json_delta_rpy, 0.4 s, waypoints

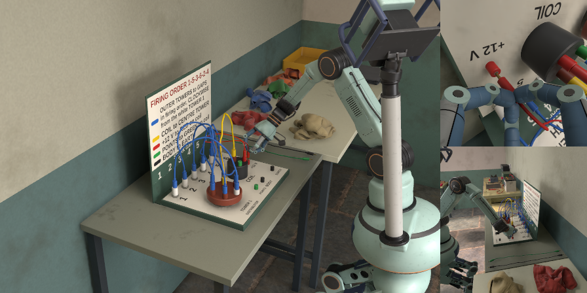R 524 -77 86, 42 55 -72, 40 60 69, 1, tips 0 -7 130, 9 3 133, -9 2 133. Base. Camera -216 1557 1048, 42 -78 -47, -88 -47 0

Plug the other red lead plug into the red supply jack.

{"arm": {"position": {"x": 0.8, "y": 0.0, "z": -4.4}, "grip": 0.00, "thumb": {"thumb_x": 0.0, "thumb_y": 8.4, "thumb_z": -5.9}, "index": {"index_x": -16.3, "index_y": -7.3, "index_z": -13.8}, "middle": {"middle_x": 17.4, "middle_y": -7.3, "middle_z": -14.3}}}
